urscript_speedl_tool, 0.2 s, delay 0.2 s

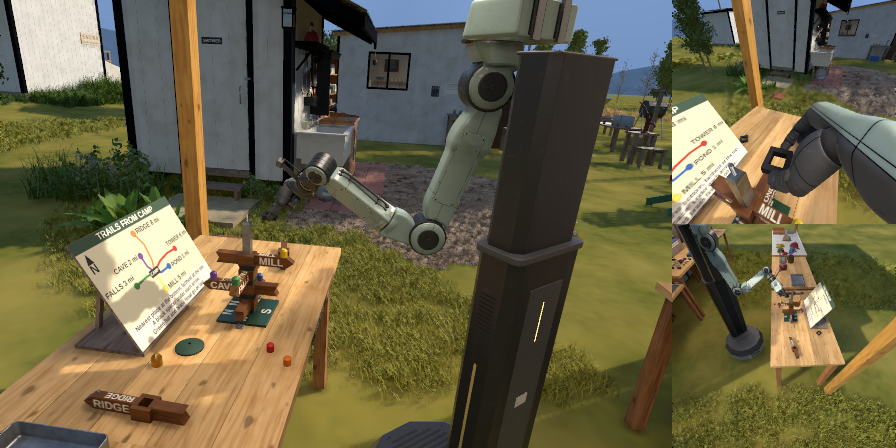R -178 405 1250, -58 81 4, 0 -4 100, 25, tips 20 24 149, 20 83 150, 8 54 76, -14 52 67. Base. Camera 740, 2 33 94, 100 -5 0

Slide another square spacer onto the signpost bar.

speedl(in_tool([0.059, -0.064, -0.027, -0.10, 0.01, 0.18]), a=5)
rq_move(234)
set_thumb([0.005, -0.003, -0.003])
set_index([0.000, 0.000, 0.000])
set_middle([0.000, 0.000, 0.000])
set_ring([0.000, 0.000, 0.000])
set_base([0.000, 0.000, 0.00])
